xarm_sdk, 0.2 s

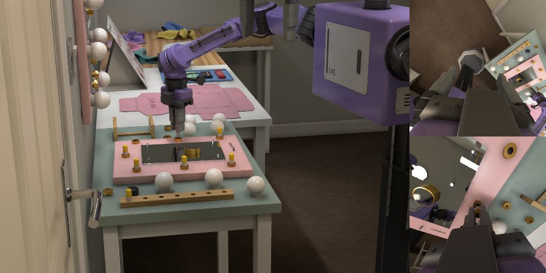R 417 -476 72, 0 0 -100, 43 -90 0, 13. L 420 180 453, 0 0 -100, 46 -89 0, 94. Base. Camera 968 1364 662, -31 -90 -31, -94 33 -2
right.set_servo_cartesian([417.0, -476.0, 72.2, -179.9, 0.0, 25.4])
right.set_gripper_position(121)
left.set_servo_cartesian([419.7, 179.8, 453.4, 179.8, 0.0, 27.6])
left.set_gripper_position(850)
base.move(0.0, 0.0, 0.0)

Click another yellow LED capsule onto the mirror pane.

right.set_servo_cartesian([417.2, -475.1, 69.1, -179.9, -0.1, 25.4])
right.set_gripper_position(3)
left.set_servo_cartesian([419.8, 180.2, 453.3, 179.8, 0.0, 27.6])
